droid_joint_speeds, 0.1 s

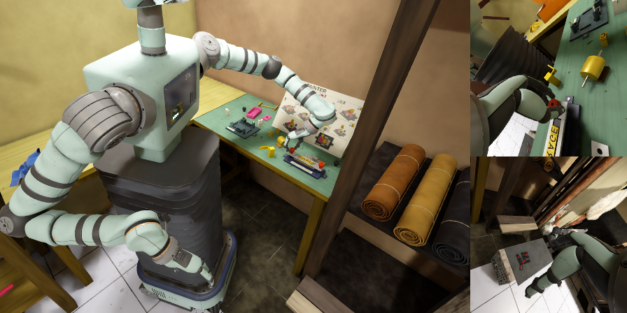R joints -36 31 2 141 39 -69 34, 242 -321 65, 0 0 -100, 100 0 0, 81, tips 13 -10 103, 18 89 104, 3 90 105. L joints 56 55 -68 73 143 -114 -98, 416 306 58, 0 -1 -100, 94 34 -1, 19, tips 22 -24 104, 20 -58 105, 3 -52 104. Torso joints 256. Base. Camera 439 -581 725, -23 73 -64, 95 30 0

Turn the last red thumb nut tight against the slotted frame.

[0.02, 0.01, 0.00, -0.01, 0.01, -0.01, 0.00, 0.00, 0.000, 0.000, 0.000, 0.000, 0.000, 0.000, 0.000, 0.000, 0.000, 0.01, -0.02, 0.00, -0.03, 0.01, -0.01, 0.00, 0.54, -0.018, -0.006, 0.001, 0.000, 0.012, 0.000, 0.000, 0.000, 0.000, 0.000, 0.000, 0.000, 0.00]
